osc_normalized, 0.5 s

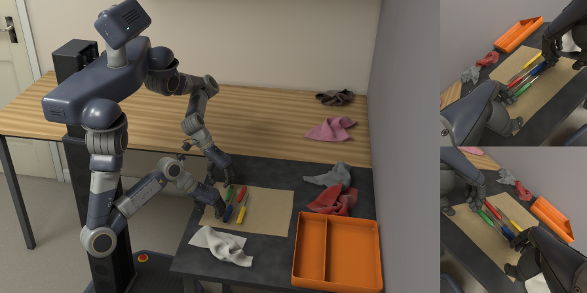R 333 -49 32, 0 9 -100, 95 30 3, 35, tips 15 22 124, 21 72 125, 4 72 125, -12 72 122, -28 74 109. L 320 116 32, 2 -10 -100, -99 14 -3, 34, tips 15 -22 124, 21 -71 125, 4 -72 125, -12 -72 122, -28 -74 109. Base. Camera 761 -1295 1129, -25 81 -54, 96 29 -1

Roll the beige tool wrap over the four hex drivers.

[0.016, 0.006, -0.060, 0.000, 0.000, 0.000, 0.28, 0.000, 0.000, 0.000, 0.000, 0.000, 0.000, 0.000, 0.000, 0.000, 0.000, 0.000, 0.000, 0.000, 0.000, 0.000, 0.016, -0.013, -0.062, 0.012, 0.007, -0.001, 0.29, 0.000, 0.000, 0.000, 0.000, 0.000, 0.000, 0.000, 0.000, 0.000, 0.000, 0.000, 0.000, 0.000, 0.000, 0.000, 0.000, 0.000, 0.000]
